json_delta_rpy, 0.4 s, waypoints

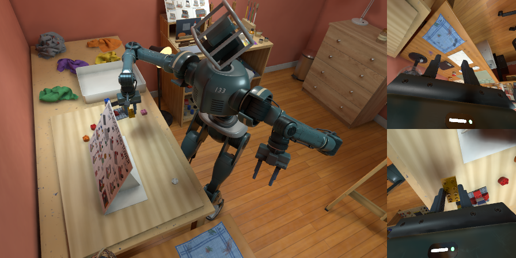R 324 -330 155, -2 -3 -100, 87 -49 0, 31. L 305 413 283, 46 11 -88, -25 97 0, 50. Base. Camera 899 509 1037, -57 -42 -71, -65 76 7

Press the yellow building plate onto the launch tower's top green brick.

{"right": {"position": {"x": -52.0, "y": -111.3, "z": 1.0}, "rotation": {"roll": 1.0, "pitch": -0.4, "yaw": 7.7}, "grip": 0.00}, "left": {"position": {"x": -0.1, "y": 0.0, "z": 0.0}}, "base": {"forward": 0.0, "left": 0.3, "turn_left": 0.0}}
